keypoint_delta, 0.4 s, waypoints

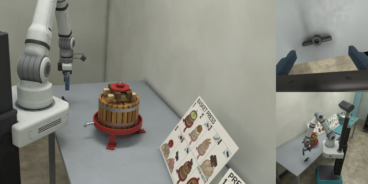R -320 745 1776, 0 100 -1, 24 -1 -97, 110. Base. Camera 1629, 3 39 92, 100 -8 0

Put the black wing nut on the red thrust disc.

R484555515479499495517501508 B500500500
